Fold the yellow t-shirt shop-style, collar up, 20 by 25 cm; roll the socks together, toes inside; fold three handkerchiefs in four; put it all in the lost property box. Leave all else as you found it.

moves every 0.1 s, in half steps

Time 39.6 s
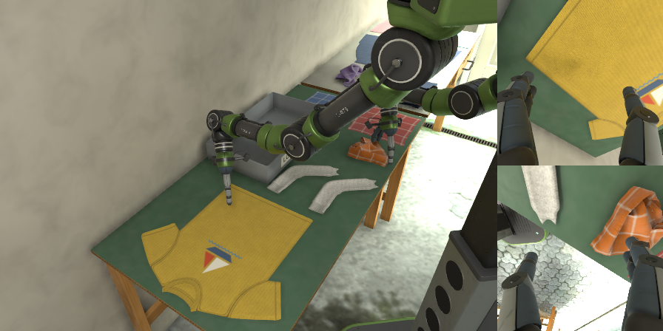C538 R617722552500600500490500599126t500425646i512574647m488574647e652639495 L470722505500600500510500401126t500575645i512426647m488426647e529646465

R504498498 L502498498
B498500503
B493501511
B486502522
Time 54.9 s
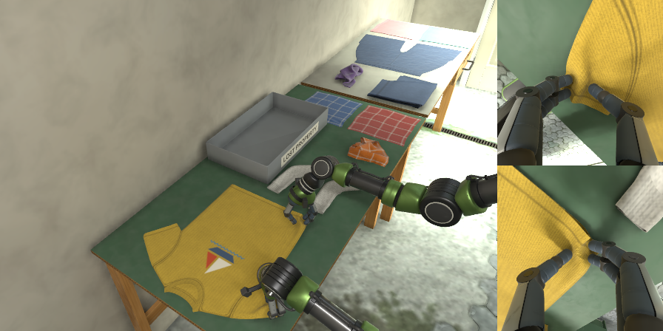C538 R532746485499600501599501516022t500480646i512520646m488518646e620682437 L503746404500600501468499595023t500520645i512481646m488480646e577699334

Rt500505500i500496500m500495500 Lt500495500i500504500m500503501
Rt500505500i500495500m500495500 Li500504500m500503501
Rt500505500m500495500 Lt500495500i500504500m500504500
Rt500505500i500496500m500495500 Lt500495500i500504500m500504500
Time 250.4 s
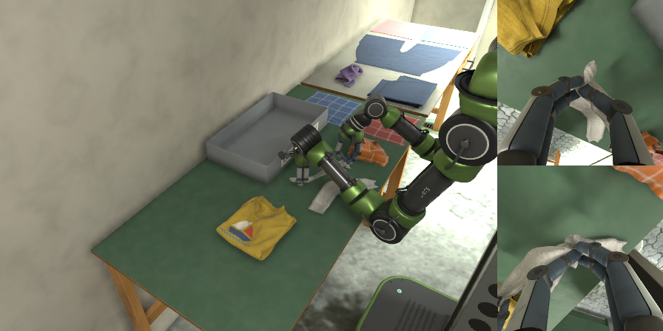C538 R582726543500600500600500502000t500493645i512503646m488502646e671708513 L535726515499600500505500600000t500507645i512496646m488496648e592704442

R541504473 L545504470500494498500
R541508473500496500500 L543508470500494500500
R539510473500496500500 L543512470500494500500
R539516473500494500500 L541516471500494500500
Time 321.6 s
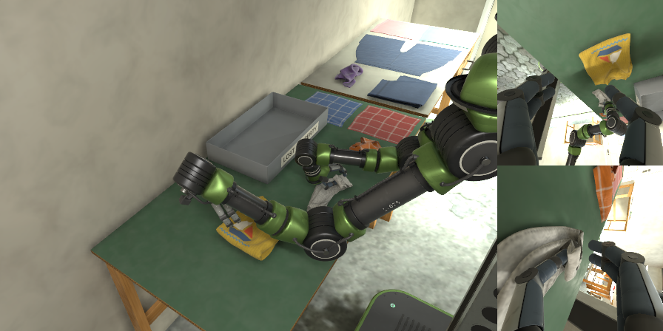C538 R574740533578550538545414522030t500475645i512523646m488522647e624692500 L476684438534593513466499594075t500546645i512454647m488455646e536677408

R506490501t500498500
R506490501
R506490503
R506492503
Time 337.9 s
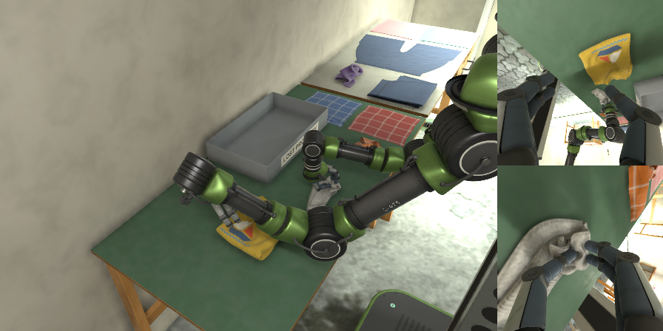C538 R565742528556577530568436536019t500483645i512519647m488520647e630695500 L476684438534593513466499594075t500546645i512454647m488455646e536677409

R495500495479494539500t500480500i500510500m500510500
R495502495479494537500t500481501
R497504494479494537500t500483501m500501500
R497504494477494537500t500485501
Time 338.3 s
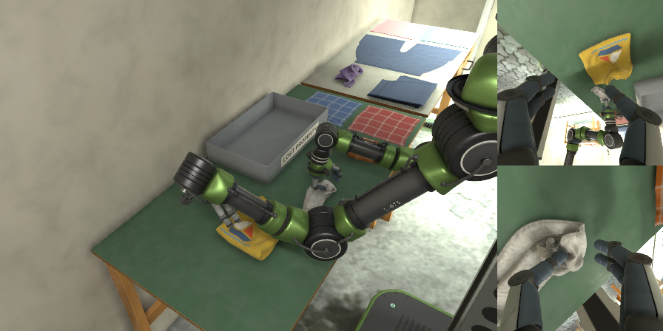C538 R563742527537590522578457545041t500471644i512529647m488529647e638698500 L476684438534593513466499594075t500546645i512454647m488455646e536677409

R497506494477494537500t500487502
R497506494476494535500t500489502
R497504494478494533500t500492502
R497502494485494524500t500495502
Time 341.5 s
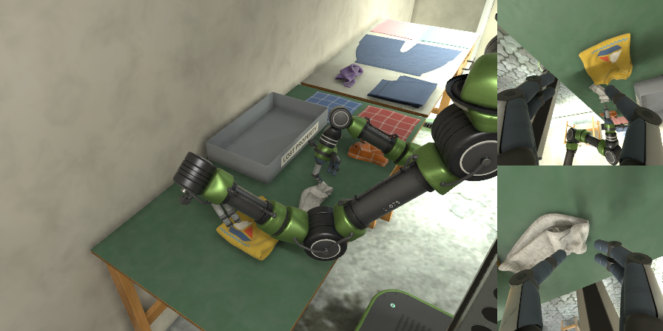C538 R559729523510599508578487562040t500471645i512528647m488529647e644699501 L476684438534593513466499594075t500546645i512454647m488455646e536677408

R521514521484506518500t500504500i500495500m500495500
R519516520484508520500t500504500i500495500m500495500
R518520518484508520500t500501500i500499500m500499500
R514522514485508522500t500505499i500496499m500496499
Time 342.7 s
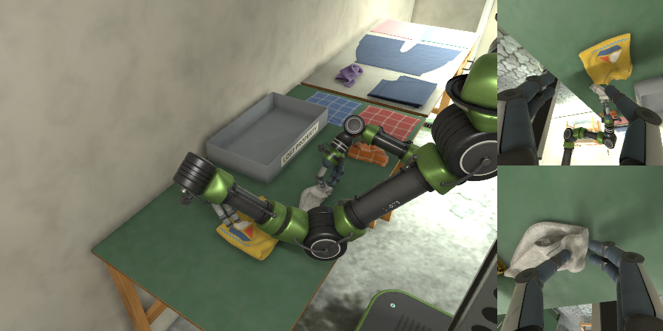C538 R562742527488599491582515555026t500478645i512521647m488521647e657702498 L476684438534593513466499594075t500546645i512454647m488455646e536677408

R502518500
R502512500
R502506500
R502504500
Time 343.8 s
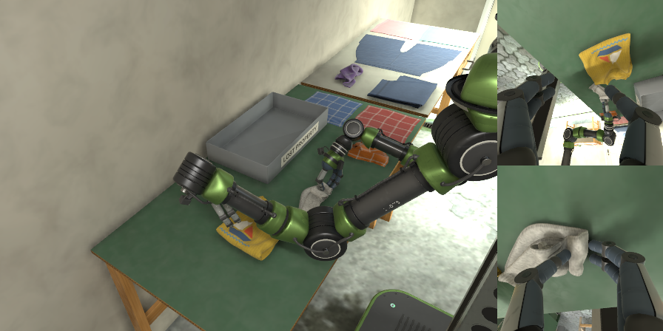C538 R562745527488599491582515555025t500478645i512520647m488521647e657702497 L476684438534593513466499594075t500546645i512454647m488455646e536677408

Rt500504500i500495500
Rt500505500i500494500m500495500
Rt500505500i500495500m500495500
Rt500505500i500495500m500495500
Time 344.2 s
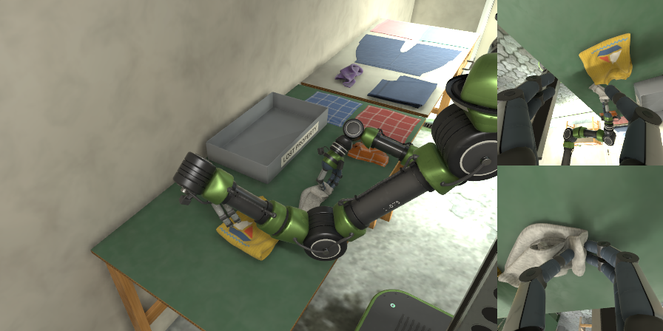C538 R562745527488599491582515555014t500484645i512514647m488515647e657702497 L476684438534593513466499594075t500546645i512454647m488455646e536677408

Rt500505500i500494500m500495500
Rt500505500i500494500m500495500
Rt500505500i500494500m500495500
Rt500505500i500494500m500495500
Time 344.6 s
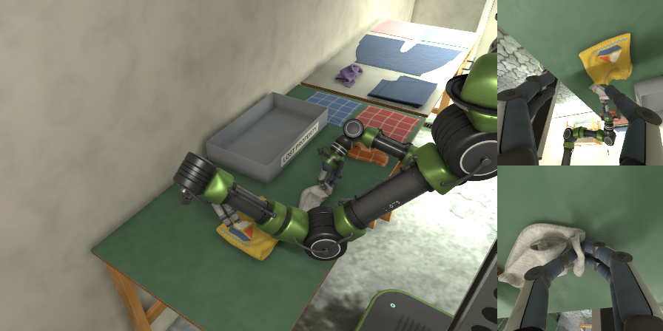C538 R562745527488599491582515555002t500489646i512508647m488509647e657702497 L476684438534593513466499594075t500546645i512454647m488455646e536677408

Rt500505500i500494500m500495500
Rt500506500i500493499m500494500
Rt500505499m500494499
Rt500504499i500495498m500497499
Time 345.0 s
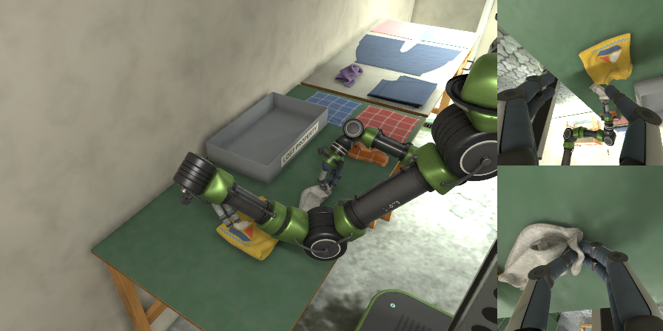C538 R562745527488599491582515555000t500491647i512505648m488506647e657702497 L476684438534593513466499594075t500546645i512454647m488455646e536677408

Rt500508496i500492496m500494497
Rt500511495i500489495m500492496
Rt500513494i500488495m500490496
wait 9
R499488496503496496500
R495478493507494491500
R489472489510490487500
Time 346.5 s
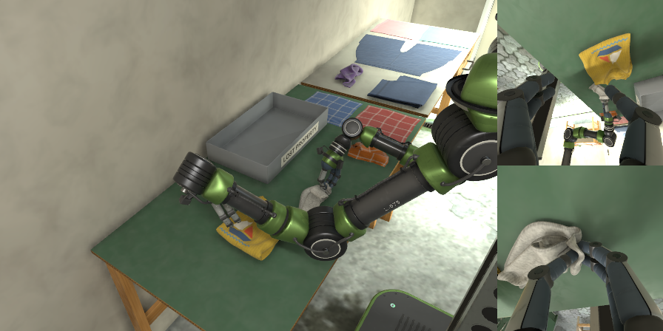C538 R561743526491599493582512557000t500491647i512505648m488506648e656702498 L476684438534593513466499594075t500546645i512454647m488455646e536677408

R484472486512490482500
R481474480516488480500
R479476477517488478500
R475482475519486477500
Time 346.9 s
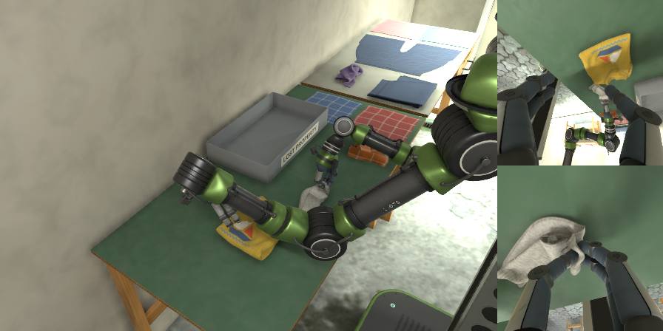C538 R558739524502600501578497562000t500491647i512505648m488506648e650700500 L476684438534593513466499594075t500546645i512454647m488455646e536677408

R472486473519486477500
R472492471519484477500
R476496471521484477500
R476500473521484479500
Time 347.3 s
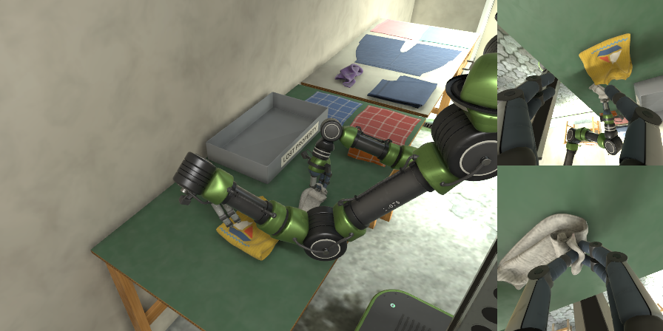C538 R554738519515598513571480568000t500491646i512505648m488506648e640698500 L476684438534593513466499594075t500546645i512454647m488455646e536677408

R479500475522486481500
R486500482514490486500
hold
hold
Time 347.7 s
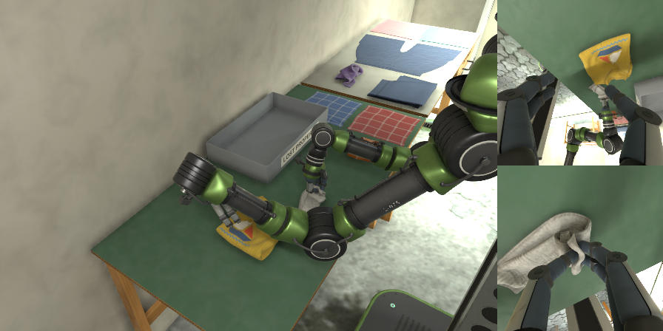C538 R551738517521595522565469569000t500491646i512505648m488506648e634696499 L476684438534593513466499594075t500546645i512454647m488455646e536677409

hold
hold
hold
hold
R495498491509492493500
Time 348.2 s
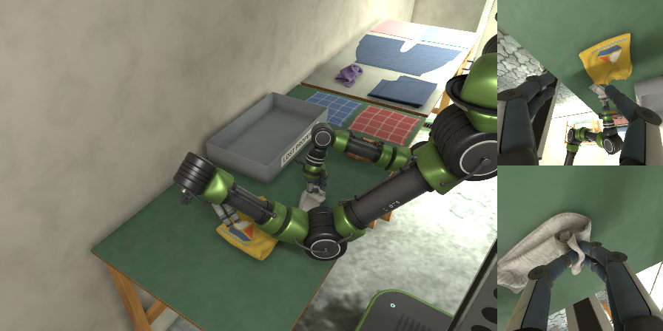C538 R551738517522595522565469569000t500491646i512505648m488506648e634696499 L476684438534593513466499594075t500546645i512454647m488455646e536677408

R487498479520486485500
R480498470527480478500
R480498468531480476500
R479498466533478476500
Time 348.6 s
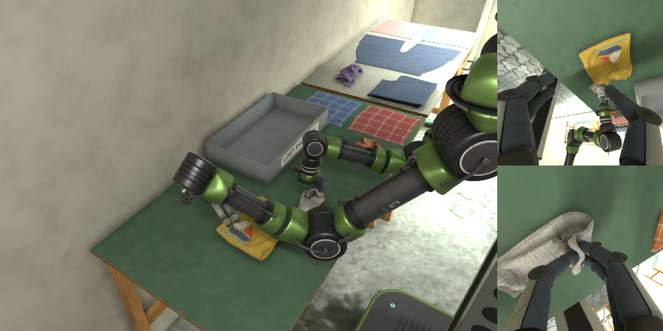C538 R548738513529588538553452570000t500491646i512505648m488506648e628694496 L476684438534593513466499594075t500546645i512454647m488455646e536677409

R481500466533478478500
R483502466534478479500
R488504467532480482500
R493504477524486487500
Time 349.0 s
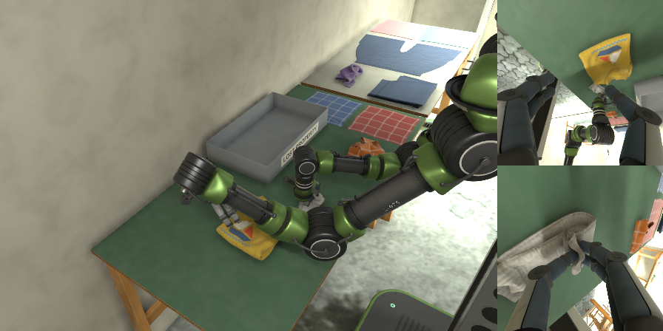C538 R545739508534575557538434564000t500491646i512505648m488506648e620691491 L476684438534593513466499594075t500546645i512454647m488455646e536677409

R496502486513492492500
hold
hold
hold
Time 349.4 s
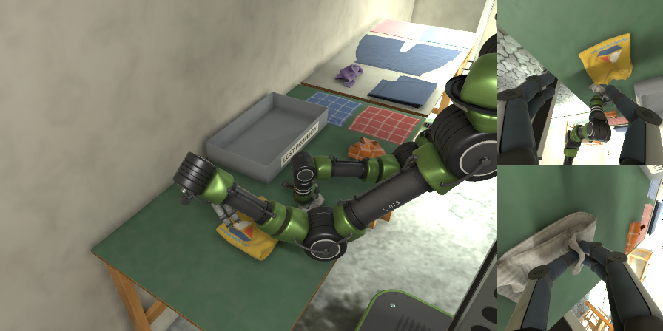C538 R545739507534572561535430563000t500491646i512505648m488506648e618690489 L476684438534593513466499594075t500546645i512454647m488455646e536677409

hold
hold
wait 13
R504492501489500507500
R504484503477500513500
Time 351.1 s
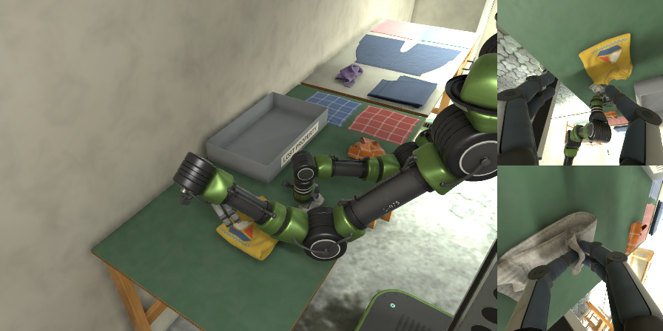C538 R545739507533574559536433565000t500491646i512505648m488506648e619690489 L476684438534593513466499594075t500546645i512454647m488455646e536677409

R507480507470500518500
R507478507466500519500
R507480507466500519500
R505482505464500519500
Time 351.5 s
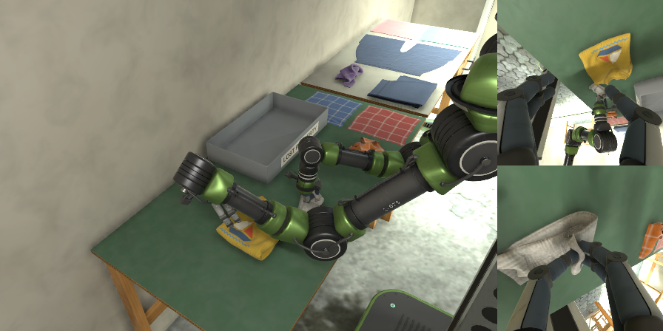C538 R545736507524587544542450575000t500491646i512505648m488506648e624692493 L476684438534593513466499594075t500546645i512454647m488455646e536677409

R505484505464500519500
R505486505464500519500
R505486505466500519500
R504488503466500521500
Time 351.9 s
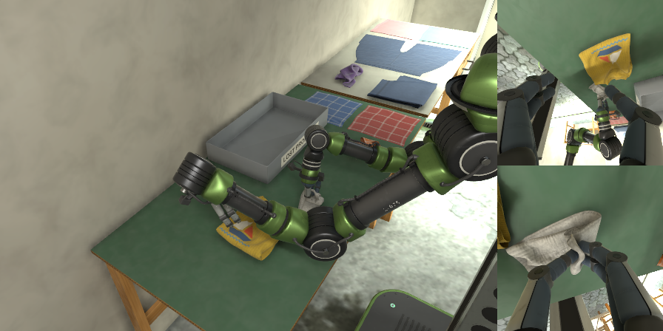C538 R545734508515596526547471583000t500491646i512505648m488506648e629694497 L476684438534593513466499594075t500546645i512454647m488455646e536677409

R504492503464500521500
R504494503464500521500
R505496505462500519500
R505496505464500519500
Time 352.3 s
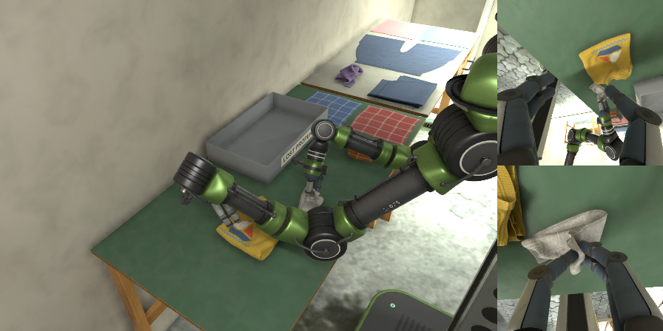C538 R545733508503600506549493587000t500491646i512505648m488505648e633696500 L476684438534593513466499594075t500546645i512454647m488455646e536677409

R504496503462500521500
R504496503462500521500
R504496501462500521500
R504498501462500521500
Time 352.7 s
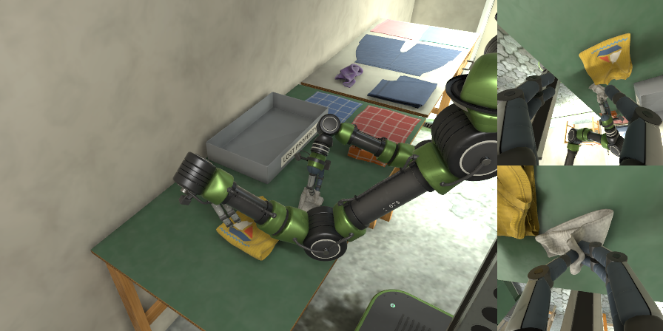C538 R545732508492599485548517586000t500491646i512505648m488505648e638697502 L476684438534593513466499594075t500546645i512454647m488455646e536677408

R504500501464500521500
R502500502466500519500
R502498502476500513500
R502500502485500508500
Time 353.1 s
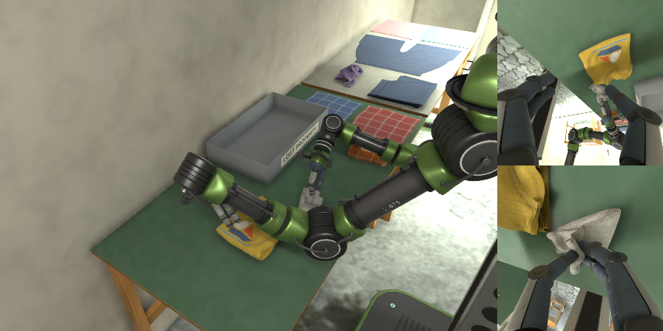C538 R545732507482593468545536581000t500491646i512505648m488505648e641698503 L476684438534593513466499594075t500546645i512454647m488455646e536677408

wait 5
R504498499
hold
hold
hold
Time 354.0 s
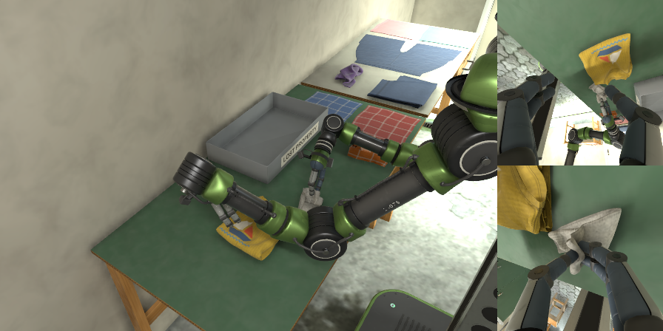C538 R545733507481593467545538581000t500491646i512505648m488505648e641698504 L476684438534593513466499594075t500546645i512454647m488455646e536677408

R504500499
hold
R502500500502500500500
R497500494511500494500
R494500489523500487500
R492502483532498484500
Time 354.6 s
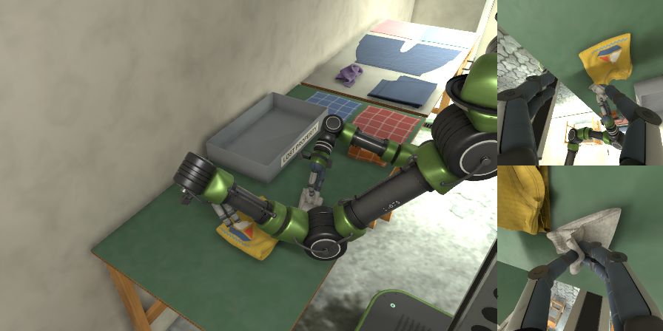C538 R545733507484595472546533582000t500491646i512505648m488505648e641698503 L476684438534593513466499594075t500546645i512454647m488455646e536677408

R490502483536498481500
R492504485538498481500
R493504489538498481500
R497508490536498481500
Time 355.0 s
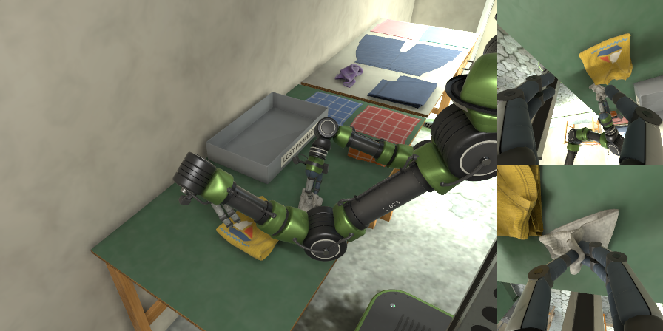C538 R543734505495600491548510587000t500491646i512505648m488505648e636697501 L476684438534593513466499594075t500546645i512454647m488455646e536677408

R497508492536498481500
R499510494536498481500
R501512494538498481500
R499512496538498481500
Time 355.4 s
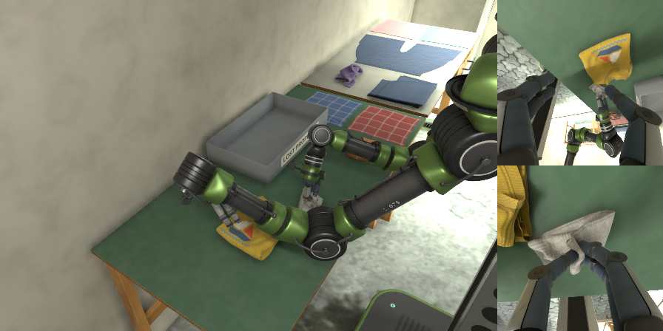C538 R543736504506599512546487588000t500491646i512505648m488505648e631696498 L476684438534593513466499594075t500546645i512454647m488455646e536677409

R499512496534498481500
R502508498524498487500
hold
hold
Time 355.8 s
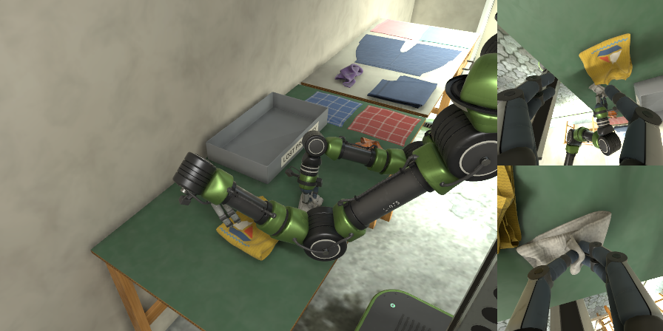C538 R543738504514595527543469585000t500491646i512505648m488505648e628694496 L476684438534593513466499594075t500546645i512454647m488455646e536677409

hold
hold
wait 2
R504498503496502502500t500509496i500492496m500494497
R505498507493502505500t500497498i500505498m500506498
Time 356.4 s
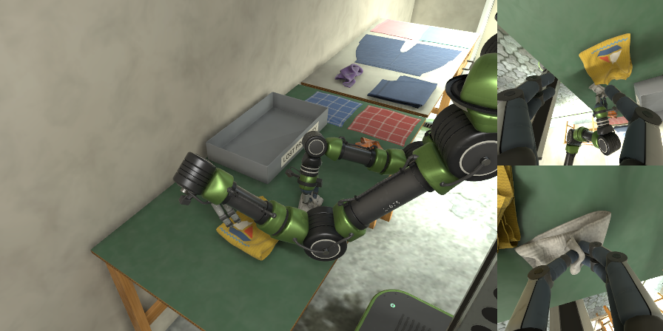C538 R543738504514595527543469585000t500491646i512505648m488505648e628694496 L476684438534593513466499594075t500546645i512454647m488455646e536677409

R507498509489502507500t500483499i500519498m500519499
R507500509487500508500t500479500i500520499m500522500
R507500509485500508500t500481500i500521499m500520500
R505500509485500508500t500490500i500512500m500511500
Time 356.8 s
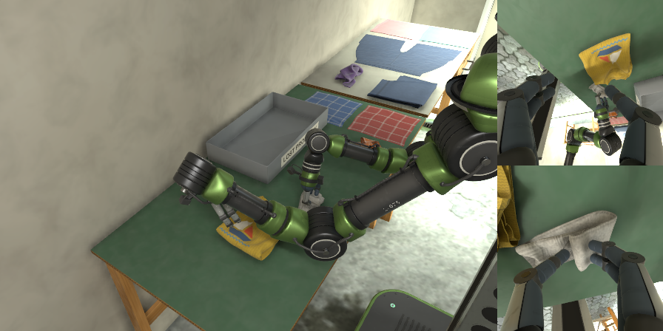C538 R544738505511597521545477586034t500473646i512523647m488525647e630695497 L476684438534593513466499594075t500546645i512454647m488455646e536677409

R507500507485500508500t500497500i500506500m500504500
R507502507487500508500m500501500
R507502507487500508500
R505502509487500508500
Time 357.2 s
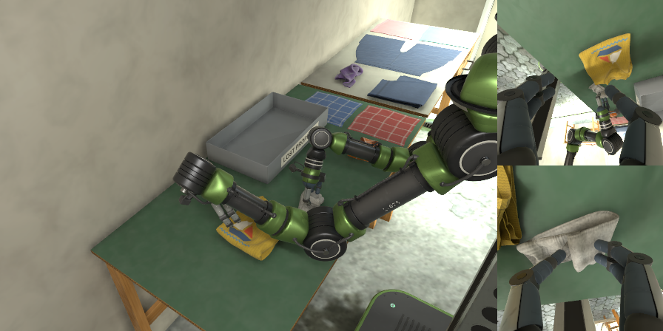C538 R544738506507599514546485588042t500470646i512529646m488529647e633696498 L476684438534593513466499594075t500546645i512454647m488455646e536677409

R505502509487500508500
R507502509487500508500
R507502507487500506500
R507502507487500506500
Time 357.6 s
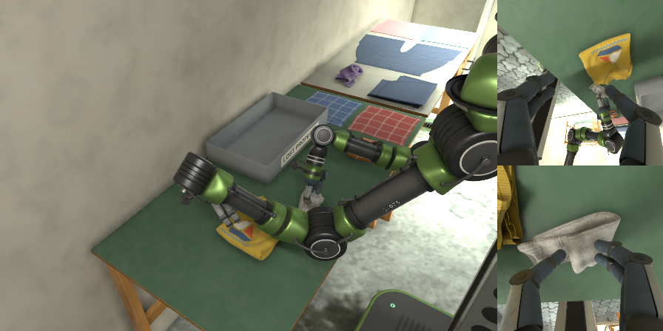C538 R545739507502600505546494588042t500470646i512529647m488529647e635697500 L476684438534593513466499594075t500546645i512454647m488455646e536677409

R504492501
R501480496498500500500
R497470490504500499500
R496468488506500497500
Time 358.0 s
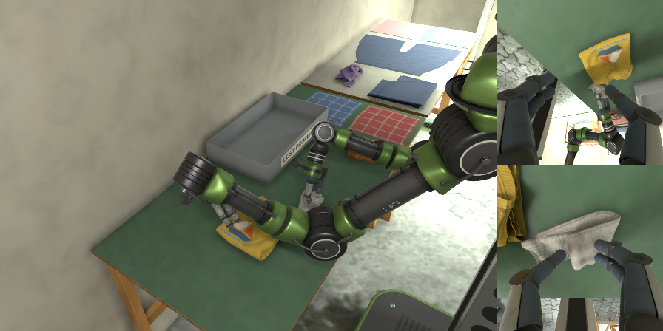C538 R545737507501600503546497589042t500470646i512529647m488529647e635697500 L476684438534593513466499594075t500546645i512454647m488455646e536677409

R497476492
hold
hold
hold
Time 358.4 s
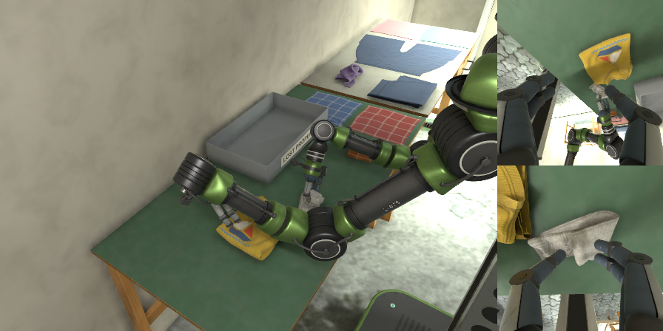C538 R544734506502600504547495588042t500470646i512529647m488529647e633696500 L476684438534593513466499594075t500546645i512454647m488455646e536677409

hold
hold
R504510498504496499500
R503522494506492497500
R503530494509488495500
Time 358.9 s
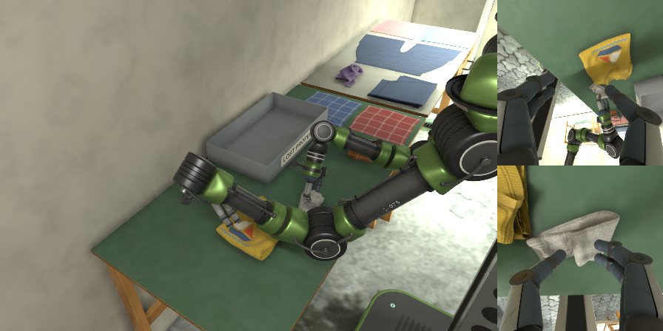C538 R544734506502600505546494589042t500470646i512529647m488529647e633696500 L476684438534593513466499594075t500546645i512454647m488455646e536677409

R503530496509486495500
R502528498
R502526500
R502524502
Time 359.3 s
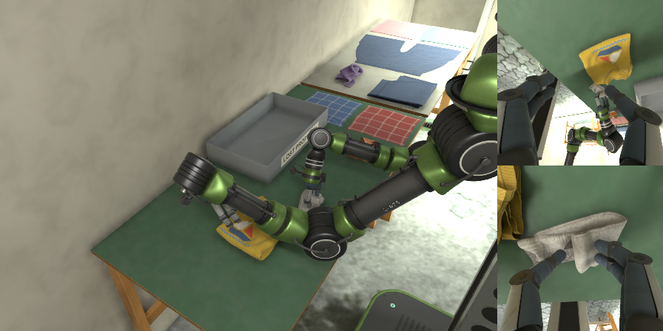C538 R544740505505599510539489591042t500470646i512529647m488529647e632696499 L476684438534593513466499594075t500546645i512454647m488455646e536677409

R504520503
hold
R504506501
hold
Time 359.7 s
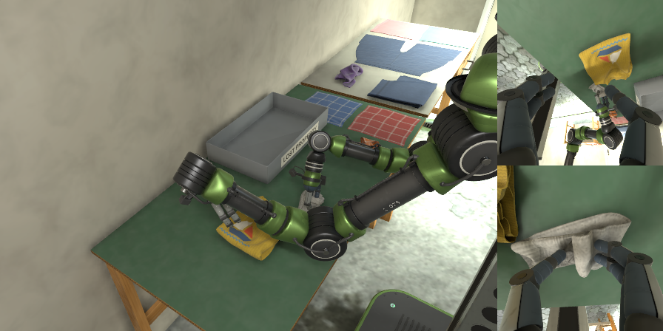C538 R544743506505599510539489591042t500470646i512529646m488529647e633696499 L476684438534593513466499594075t500546645i512454647m488455646e536677409

hold
hold
Rt500505500i500495500m500495500
R502500502
Rt500505500m500495500
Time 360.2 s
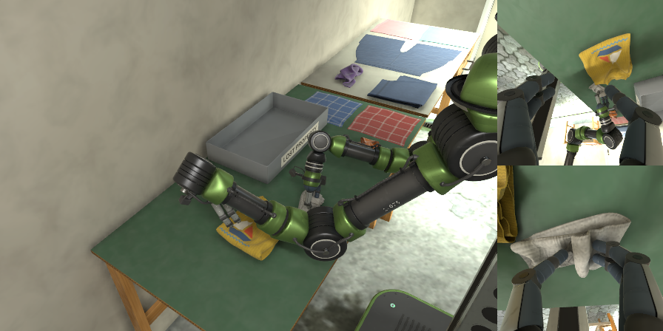C538 R544743506505599510539489591034t500474646i512526647m488525647e633696499 L476684438534593513466499594075t500546645i512454647m488455646e536677409

Rt500505500i500495500m500495500
Rt500505500i500495500m500495500
Rt500505500i500495500m500495500
Rt500505500i500495500m500495500
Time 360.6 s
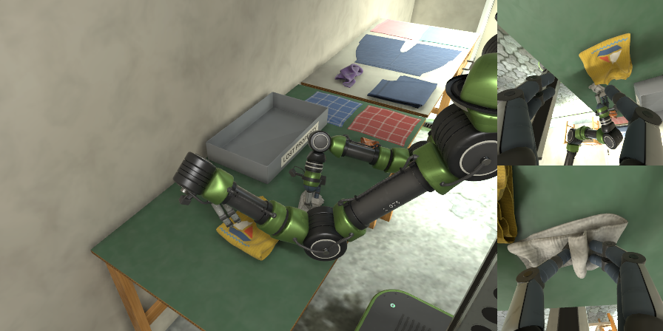C538 R544743506505599510539489591025t500479646i512521647m488521647e633696499 L476684438534593513466499594075t500546645i512454647m488455646e536677409

Rt500505500i500495500m500495500
Rt500505500i500495500m500495500
Rt500505500i500495500m500495500
Rt500505500i500495500m500495500
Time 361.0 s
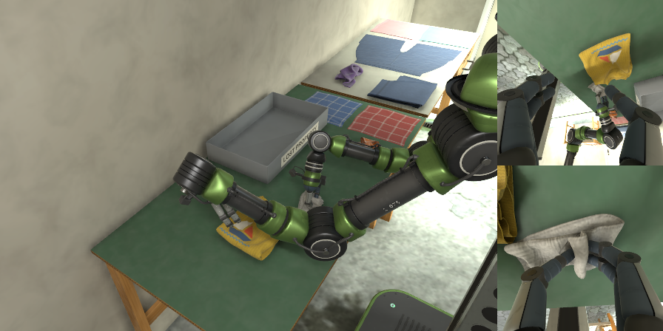C538 R544743506505599510539489591013t500485646i512516647m488515647e633696499 L476684438534593513466499594075t500546645i512454647m488455646e536677409

Rt500505500i500495500m500495500
Rt500506500i500495500m500494500
Rt500506500i500495500m500494500
Rt500506500i500494500m500494500
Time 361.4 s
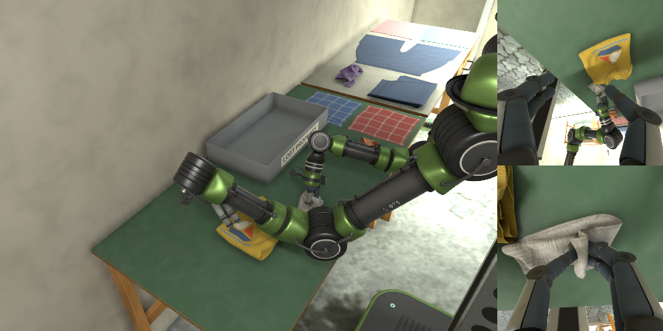C538 R544743506505599510539489591003t500491646i512512647m488510647e633696499 L476684438534593513466499594075t500546645i512454647m488455646e536677409

Rt500506500i500494500m500494500
Rt500507499i500493499m500493499
Ri500492499m500492499
Rt500503499i500492499m500492499
Rt500508496i500494497m500493497
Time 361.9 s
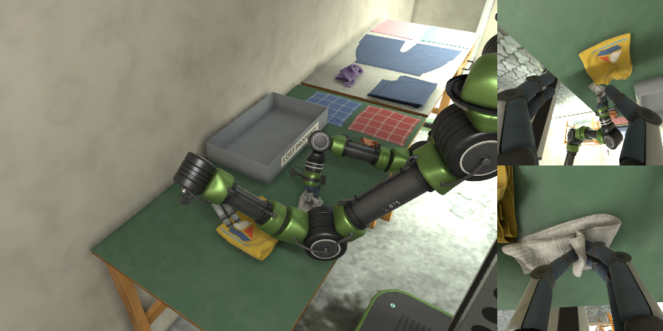C538 R544743506505599510539489591000t500492648i512509649m488507649e633696499 L476684438534593513466499594075t500546645i512454647m488455646e536677409

Rt500513494i500490495m500490495
Rt500518492i500488494m500488494
hold
R504500501
hold
R504502503
R504502503
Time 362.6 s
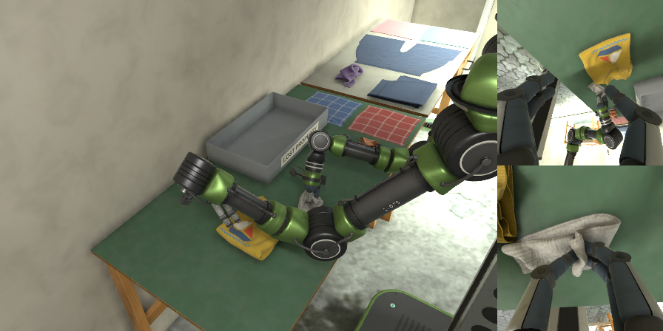C538 R544743506505599510539489591000t500493647i512508648m488507648e633696499 L476684438534593513466499594075t500546645i512454647m488455646e536677409

hold
R504500503
hold
R505502505
hold
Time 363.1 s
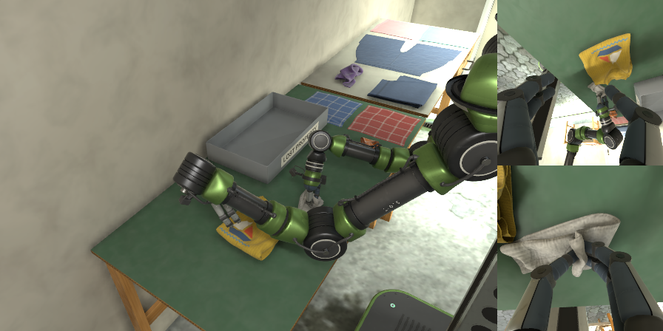C538 R545743506505599510539489591000t500493647i512508648m488507648e633696499 L476684438534593513466499594075t500546645i512454647m488455646e536677409

hold
hold
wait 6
R504492503
R505482505
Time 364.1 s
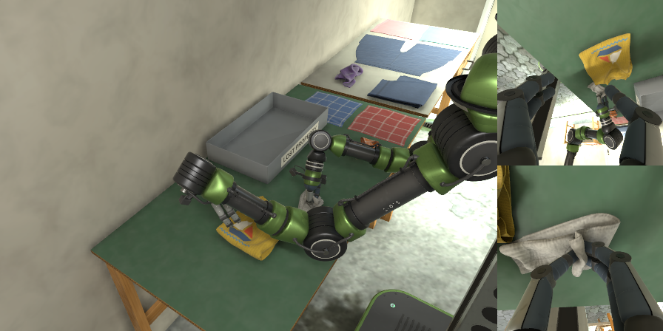C538 R545742507505599510539489591000t500493647i512508648m488507648e633696499 L476684438534593513466499594075t500546645i512454647m488455646e536677409

R505472507
R505470507
R505468507
R505470505
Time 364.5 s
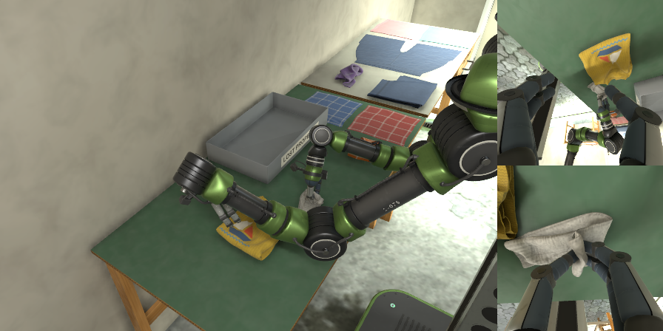C538 R545738508505599510539489591000t500494647i512508648m488507648e633696500 L476684438534593513466499594075t500546645i512454647m488455646e536677409

R502476504
hold
hold
hold
hold
